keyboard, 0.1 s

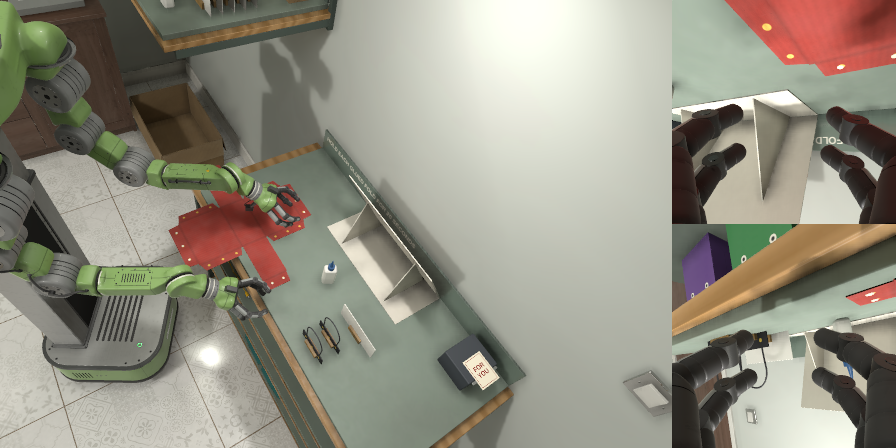R -35 1240 565, 90 44 2, 5 -15 99, 47, tips 18 -32 147, 18 32 147, -18 32 147, -18 -32 147. L 36 1192 881, 80 60 4, -7 2 100, 65, tips 18 41 146, 18 -41 146, -18 -41 146, -18 41 147. Base. Camera 2108, 12 81 57, 99 -15 0

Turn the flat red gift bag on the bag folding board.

R> a16 r2 w16 i2 q2 j7 L> a22 r2 s1 k2 q2 j5
